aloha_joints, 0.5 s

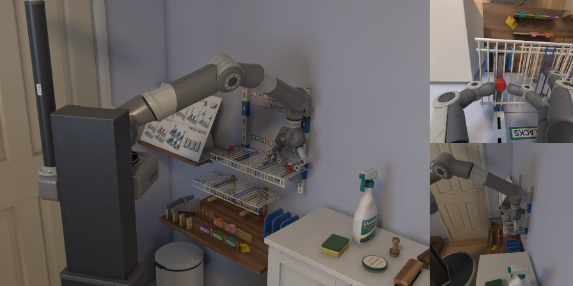R joints 54 64 24 59 -40 71 -112, 603 -469 322, 4 5 -100, 51 86 6, 22, tips 0 -24 157, 30 95 176, 0 21 160, -30 95 176. Torso joints 930. Base. Camera -1366 -697 1131, 91 24 -34, 26 -97 0
[0.938, 1.111, 0.411, 1.036, -0.690, 1.243, -1.947, 0.14, 0.000, -0.024, 0.157, 0.030, 0.095, 0.176, 0.000, 0.021, 0.160, -0.030, 0.095, 0.176, 0.930, 0.000, 0.000, 0.000]

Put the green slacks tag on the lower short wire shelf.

[0.942, 1.091, 0.412, 1.046, -0.688, 1.255, -1.952, 0.19, 0.000, -0.027, 0.158, 0.030, 0.123, 0.159, 0.000, 0.025, 0.160, -0.030, 0.123, 0.159, 0.930, 0.000, 0.000, 0.000]
